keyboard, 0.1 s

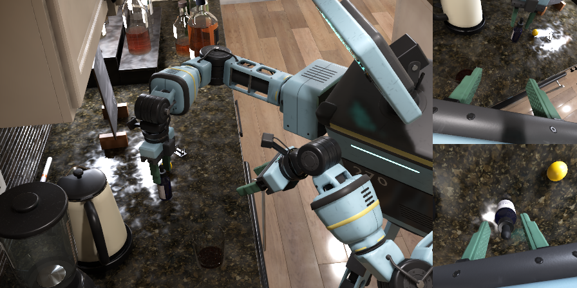R -212 952 1214, -1 100 1, 39 -1 92, 50. L 26 836 1019, -67 62 42, 53 -1 85, 72. Camera 1039, -4 58 81, 100 7 0

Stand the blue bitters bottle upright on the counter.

R> d1 r3
